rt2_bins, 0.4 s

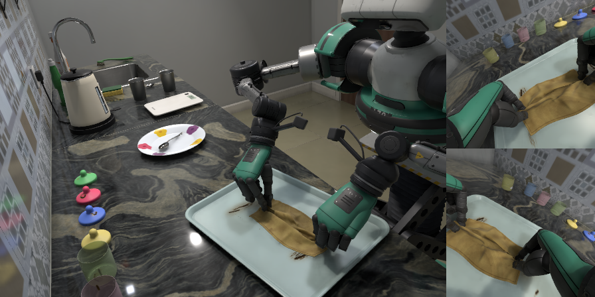R 480 5 19, -6 24 -97, 95 31 2, 0, tips 16 36 126, 17 49 125, 6 44 64, -10 41 57, -22 40 52. L 438 164 19, 5 -24 -97, -98 -22 1, 0, tips 16 -38 125, 16 -53 126, 6 -44 68, -10 -41 61, -21 -40 54. Camera 771 585 521, -30 -83 -47, -91 40 -13

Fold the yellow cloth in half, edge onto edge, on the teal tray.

0 128 128 128 128 128 128 255 128 128 128 128 128 128 128 129 127 127 129 127 128 129 127 128 128 128 128 128 128 255 128 128 128 128 128 128 128 128 128 128 128 128 128 128 128
